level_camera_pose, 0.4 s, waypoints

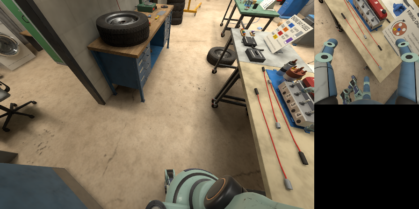R 578 302 186, 63 73 26, 27 11 -96, 142, tips 0 -82 147, 71 41 147, -71 41 147. Base. Head 5 56. Camera 696, 0 83 56, 100 0 0
R644575296563573526527511404142t500500500i500500500m500500500 B500500500 E500500

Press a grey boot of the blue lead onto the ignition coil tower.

R645575296563573526527511404142 B568509433
